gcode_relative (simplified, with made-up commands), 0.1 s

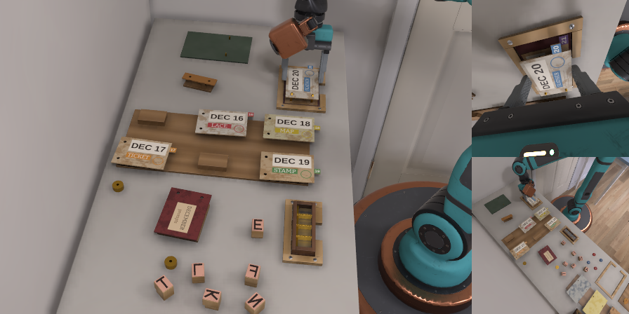R 304 -369 34, 12 30 -95, -92 38 0, 75. Camera 795 606 906, -22 -64 -73, -95 30 2

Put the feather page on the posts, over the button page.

G91 G1 X0.3 Y-0.2 Z-2.7 A0.0 B0.0 C0.0 S65.2
